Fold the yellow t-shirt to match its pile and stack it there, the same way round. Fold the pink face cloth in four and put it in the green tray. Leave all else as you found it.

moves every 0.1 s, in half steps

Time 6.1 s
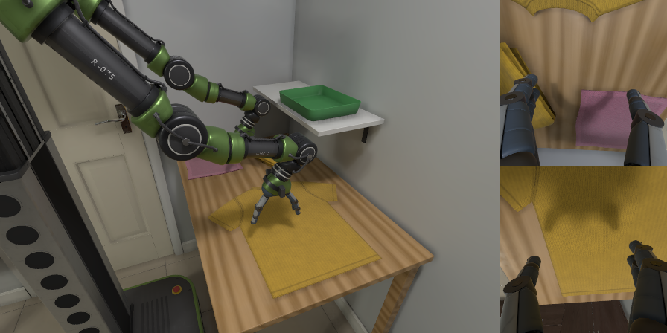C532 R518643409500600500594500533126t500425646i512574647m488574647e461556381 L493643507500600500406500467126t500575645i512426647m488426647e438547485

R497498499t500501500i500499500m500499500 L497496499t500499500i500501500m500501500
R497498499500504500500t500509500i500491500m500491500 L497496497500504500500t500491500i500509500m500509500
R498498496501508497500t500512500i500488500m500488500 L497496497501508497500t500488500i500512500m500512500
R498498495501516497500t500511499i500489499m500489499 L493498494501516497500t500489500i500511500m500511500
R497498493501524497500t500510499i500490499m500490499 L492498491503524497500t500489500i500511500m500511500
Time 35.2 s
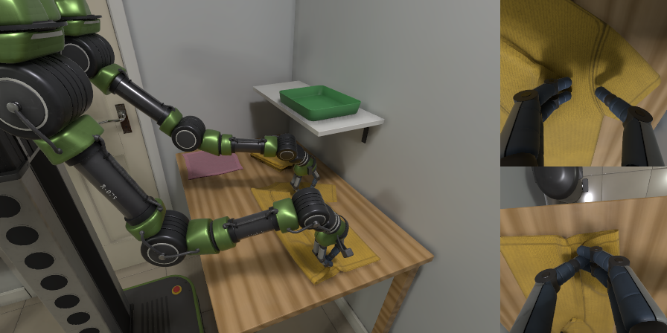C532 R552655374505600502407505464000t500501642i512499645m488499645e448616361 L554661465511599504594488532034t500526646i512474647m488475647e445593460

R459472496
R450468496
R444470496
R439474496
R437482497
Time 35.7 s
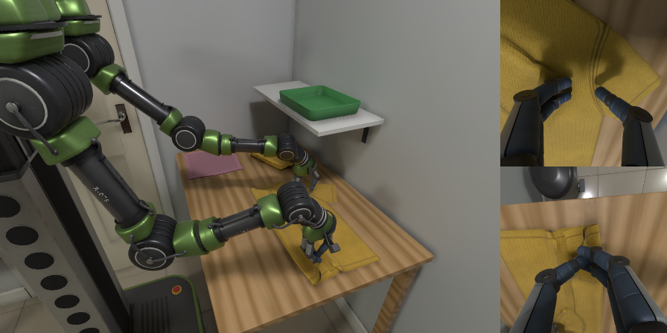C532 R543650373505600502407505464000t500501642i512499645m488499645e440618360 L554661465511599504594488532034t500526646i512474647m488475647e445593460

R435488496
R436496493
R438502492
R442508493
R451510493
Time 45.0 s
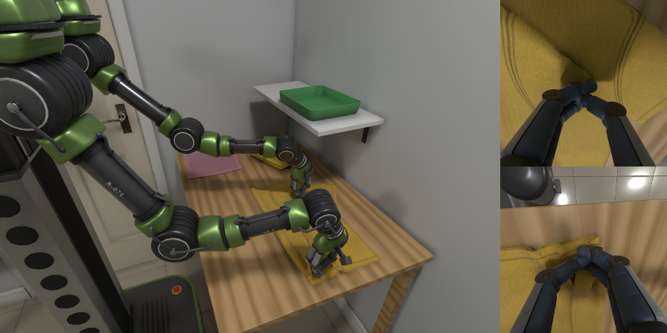C532 R545661371480598494409479465000t500501642i512499645m488499645e454613362 L547662459500600500595500532000t500488637i512510639m488510640e444594458

Lt500517508i500486507m500486507
Lt500518509i500485507m500486506
Lt500516508
Lt500478482i500518487m500519487
Lt500476481i500520486m500520486
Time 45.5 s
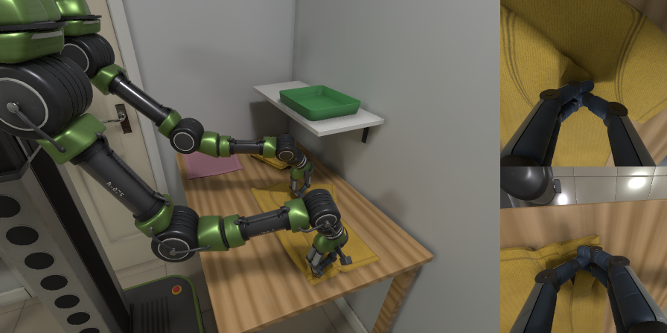C532 R545661371480598494409479465000t500501642i512499645m488499645e454613362 L547662459500600500595500532000t500490638i512507641m488507641e444594458

Lt500479482
Li500516490m500516489
Lm500516490
Lt500518509i500486507m500486507
Li500485506m500485506
Li500487505m500487505
Lt500482487i500515490m500515490
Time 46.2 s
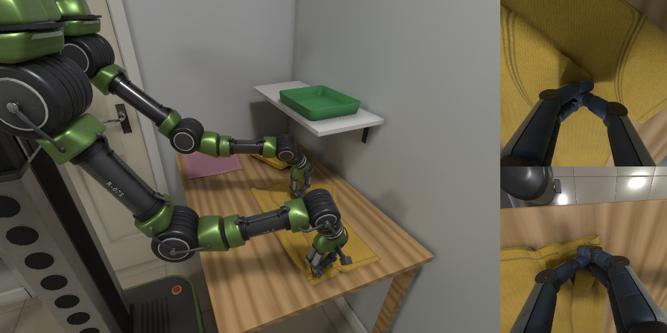C532 R545661371480598494409479465000t500501642i512499645m488499645e454613362 L547662459500600500595500532000t500491639i512506642m488505642e444594458

Lt500477480i500520486m500520486
Lt500479482i500518488
Lm500516489
Li500515490m500515490
Lt500518509i500486507m500486507
Li500485507m500485507
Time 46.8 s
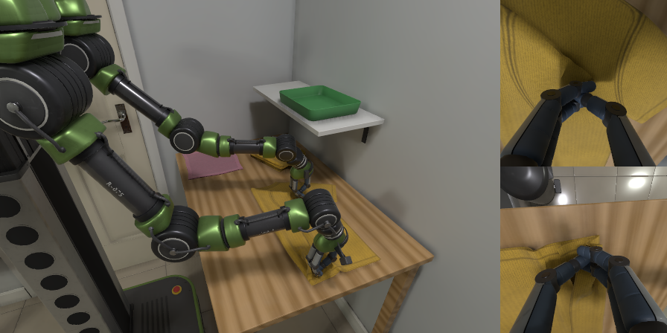C532 R545661371480598494409479465000t500501642i512499645m488499645e454613362 L547662459500600500595500532000t500490639i512507641m488507641e444594458

Lt500517508
Lt500491495i500507496m500508496
Lt500480484i500518488m500518488
Lt500479482i500519487m500519487
Li500517489
Lm500516490
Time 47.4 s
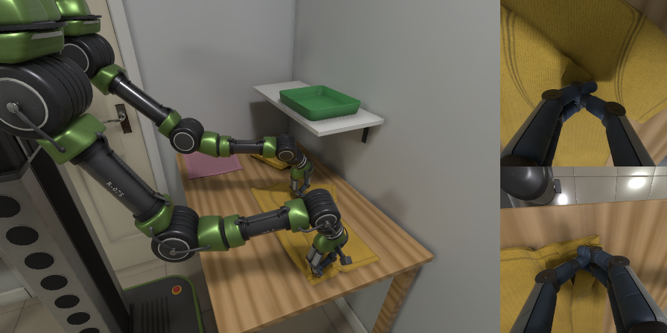C532 R545661371480598494409479465000t500501642i512499645m488499645e454613362 L547662459500600500595500532000t500488637i512510639m488510639e444594458

Lt500518509i500485507m500485507
hold
Lt500517508
Lt500483487i500514490m500515490
Lt500478481i500520486m500520486
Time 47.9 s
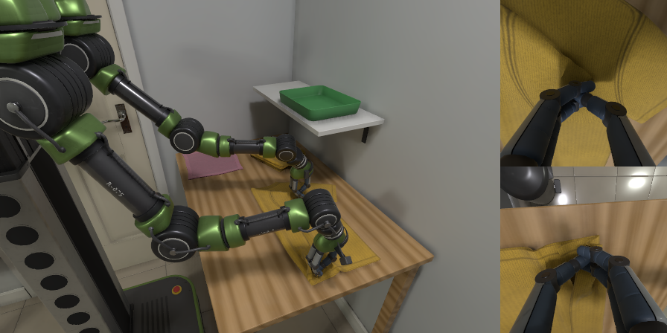C532 R545661371480598494409479465000t500501642i512499645m488499645e454613362 L547662459500600500595500532000t500488637i512509639m488509640e444594458

Li500518488m500518488
Lt500481483i500515490
Li500514491m500515491
Lt500518509i500485507m500485507
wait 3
L494496501t500496499i500503499m500503499
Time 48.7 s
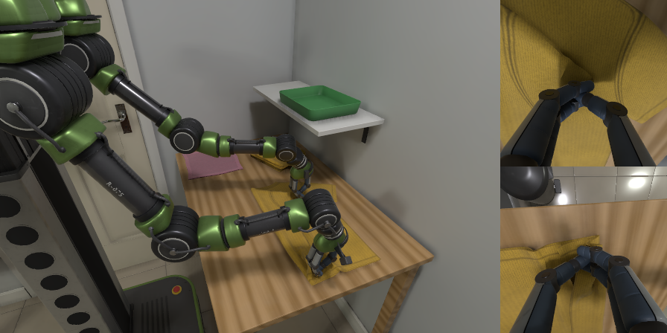C532 R545661371480598494409479465000t500501642i512499645m488499645e454613362 L547662459500600500595500532000t500491639i512506641m488506641e444594458

L491492500t500508503i500493502m500493502
L489490500t500526507i500478505m500478505
L488490499t500531507i500471505m500471505
L488490499i500470507m500470507
L487490499t500531508i500473507m500473507
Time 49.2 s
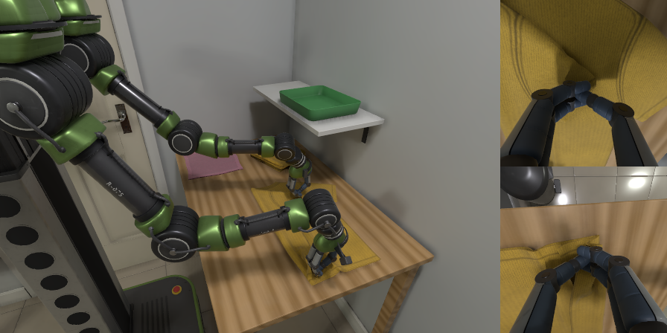C532 R545661371480598494409479465000t500501642i512499645m488499645e454613362 L545661459500600501595500532000t500499638i512497641m488497641e442596458

Lt500528507
L492496501
L494498501t500504500
L494498501
L494498501
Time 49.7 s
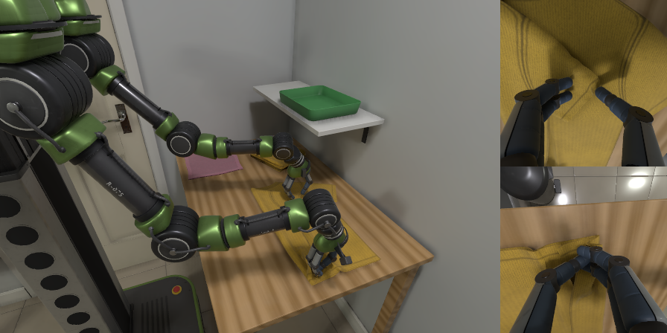C532 R545661371480598494409479465000t500501642i512499645m488499645e454613362 L544660459500600500595500532033t500526645i512476647m488476647e441597458

L494498501
L494500501
L493500499t500499500i500501500
hold
L494498501
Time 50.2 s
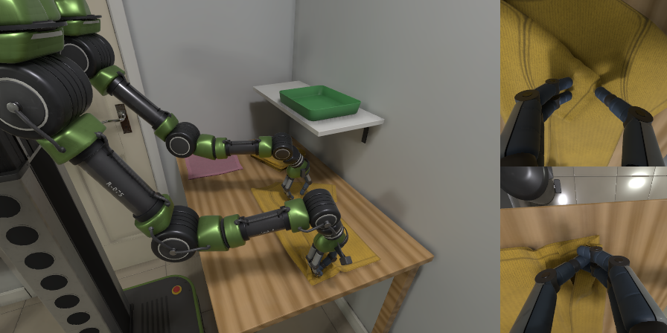C532 R545661371480598494409479465000t500501642i512499645m488499645e454613362 L543660458500600500595500532032t500525645i512476646m488476647e440598458

L496500500
L496502502
L496506502
L496508502
L496508502
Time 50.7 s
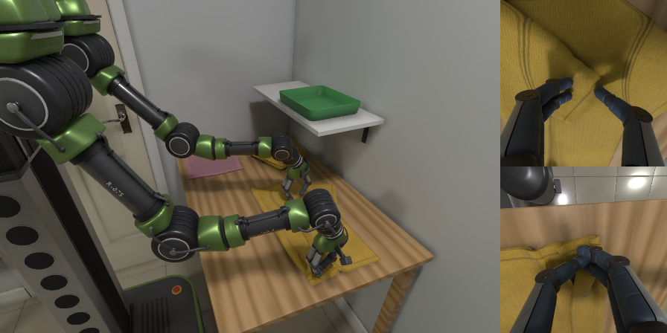C532 R545661371480598494409479465000t500501642i512499645m488499645e454613362 L543661458500600500595500532032t500525645i512477646m488476647e440598458

L496510500
L496508500
L496506500
hold
L498500501i500499500
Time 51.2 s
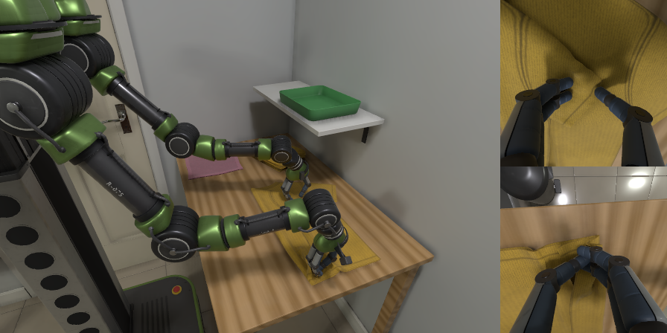C532 R545661371480598494409479465000t500501642i512499645m488499645e454613362 L543663458500600500595500532032t500525645i512477646m488476647e440598458

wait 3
Lm500501500
Lt500497500i500504500m500504500
L496500500t500496500m500505500
L493502499i500504500m500505500
L491502500t500496500i500505500m500505500
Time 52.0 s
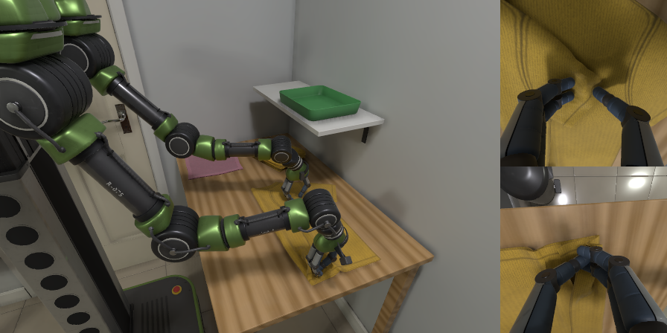C532 R545661371480598494409479465000t500501642i512499645m488499645e454613362 L542663458500600500595500532025t500522645i512479646m488480647e440598458

L491500500t500496500m500505500
L491500500t500496500i500504500m500505500
L491500500t500496500i500505500m500506500
L491500500t500496500m500506500
L491500500t500496500i500505500m500506499
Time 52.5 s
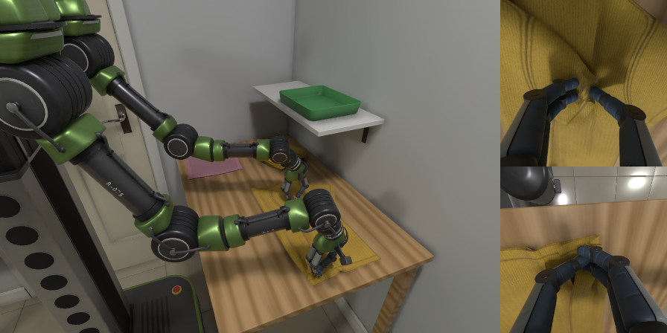C532 R545661371480598494409479465000t500501642i512499645m488499645e454613362 L541663458500600500595500532014t500517645i512486646m488486647e438600458

L491500500t500496500i500505500m500506499
L491500500t500496500i500505500m500506500
L490500498t500495500i500505500
L491500500t500495500i500505500m500505500
Lt500495500i500505500m500506500
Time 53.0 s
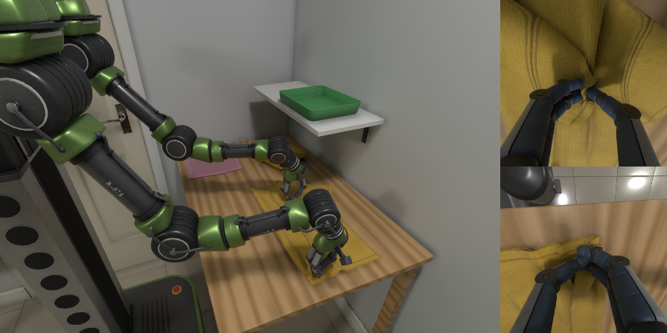C532 R545661371480598494409479465000t500501642i512499645m488499645e454613362 L540663457500600500595500532003t500512646i512491647m488493647e437601458

Li500506500m500506500
Lt500499499i500507499m500507499
Li500507499
Lt500482492i500513494m500514493
L498502501t500468481i500523486m500524485
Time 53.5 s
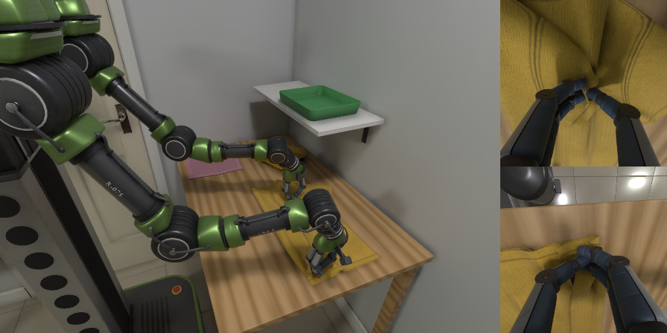C532 R545661371480598494409479465000t500501642i512499645m488499645e454613362 L540663457500600501595500532000t500511646i512496647m488497647e437601458

Lt500459471i500531479m500531478
hold
Lt500463473i500530480
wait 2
R498496501 L496496502
R499492503501500497500 L494488501
R499486503500500496500 L489478500
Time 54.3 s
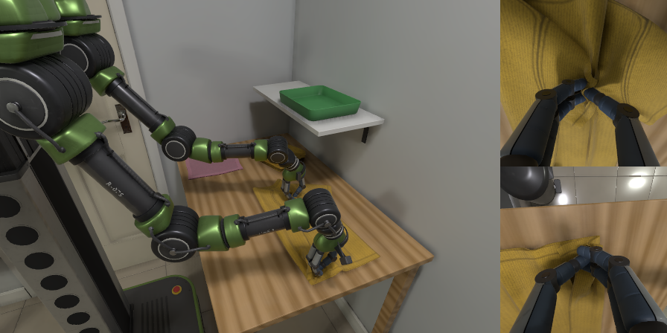C532 R546661371481598494409480465000t500501642i512499645m488499645e454613362 L539663457500600501595500532000t500509644i512496647m488498647e436601458

R497482503501500493500 L487470499
R497480503501500493500 L486464497
R497478503503500492500 L486464497
R499480503 L488468499
R499484503502500495500 L491474500
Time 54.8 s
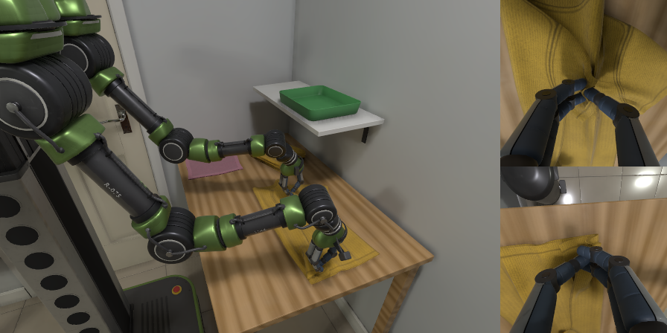C532 R546657372485599495408485465000t500501642i512499645m488499645e452614361 L537656457500600500595500532000t500509644i512496647m488498647e434603458

hold
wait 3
Lt500466477
Lt500502500
Lt500507501
Lm500529480
